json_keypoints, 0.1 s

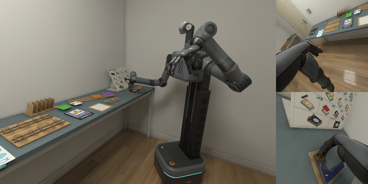R 447 -489 835, 0 1 -100, -7 -100 -1, 12, tips 17 33 123, 25 62 124, 6 60 124, -14 43 57. L 386 468 1175, 0 0 -100, -100 0 0, 96, tips 17 13 122, 29 -106 123, 6 -107 125, -18 -107 121. Base. Camera 764 1084 1257, -25 -93 -27, -97 25 3
{"right": {"points": [446.4, -489.6, 954.7, 447.8, -472.9, 834.8, 445.5, -504.7, 834.6], "thumb": [17.3, 32.8, 123.1], "index": [24.9, 62.2, 123.9], "middle": [5.6, 60.1, 124.1], "ring": [-13.6, 43.1, 56.6]}, "left": {"points": [385.6, 468.0, 1295.3, 327.6, 468.0, 1175.3, 443.6, 468.0, 1175.3], "thumb": [16.9, 12.7, 121.9], "index": [29.1, -106.0, 123.5], "middle": [5.6, -106.9, 124.6], "ring": [-18.0, -107.0, 121.0]}, "base": [0.0, 0.0, 0.000]}

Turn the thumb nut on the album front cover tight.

{"right": {"points": [446.1, -490.0, 954.6, 445.9, -472.5, 834.7, 446.7, -505.8, 834.5], "thumb": [17.3, 32.1, 123.0], "index": [24.9, 63.7, 123.9], "middle": [5.6, 61.6, 124.1], "ring": [-13.4, 42.4, 56.6]}, "left": {"points": [385.8, 467.5, 1295.4, 327.9, 467.5, 1175.4, 443.9, 467.6, 1175.4]}, "base": [-0.2, 0.0, 0.000]}
